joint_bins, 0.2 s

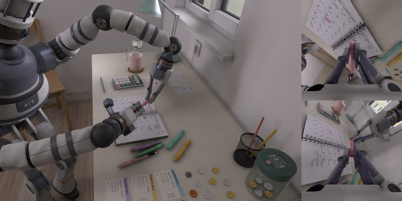R joints 103 7 107 61 134 54 -115, 493 178 138, -16 94 -29, 64 32 70, 11. L joints 158 8 -23 67 26 -84 -112, 475 303 112, -17 -33 -93, 97 11 -22, 12. Torso joints 353. Camera 847 -333 635, -41 70 -59, 85 53 4

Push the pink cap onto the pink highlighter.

127 123 129 125 126 126 121 0 128 128 128 128 128 128 128 0 128
